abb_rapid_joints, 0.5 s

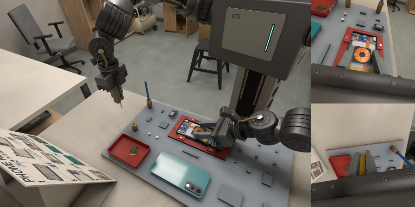R joints 120 11 -134 70 -64 40 -143, 636 -206 139, 0 0 -100, -94 -35 0, 14. L joints 92 43 -120 121 -4 -7 -101, 488 61 46, 24 -83 -50, -96 -28 0, 43. Torso joints 632. Camera 849 308 552, -45 -61 -65, -74 66 -10
T_ROB_R: MoveAbsJ [119.6,10.7,-133.5,70.1,-64.1,39.8,-143.5], vmax, fine, tool0;
T_ROB_R: g_MoveTo 13.5;
T_ROB_L: MoveAbsJ [92.1,43.3,-119.8,121.2,-3.9,-7.1,-100.9], vmax, fine, tool0;
T_ROB_L: g_MoveTo 42.8;
Set_torso [632.4];

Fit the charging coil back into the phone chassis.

T_ROB_R: g_MoveTo 0.0;
T_ROB_L: MoveAbsJ [92.0,43.3,-119.7,121.2,-4.0,-7.1,-100.9], vmax, fine, tool0;
T_ROB_L: g_MoveTo 57.8;
